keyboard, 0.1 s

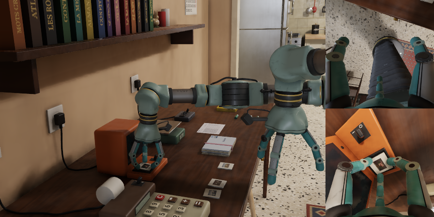R -74 494 1132, -9 99 3, 14 5 -99, 43, tips 0 -28 146, 23 14 145, -28 18 146. L 277 356 779, 0 100 0, -41 0 91, 142, tips 0 82 147, 71 -41 147, -71 -41 147. Camera 536, -1 26 97, 100 3 0

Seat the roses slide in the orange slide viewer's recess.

R> x16
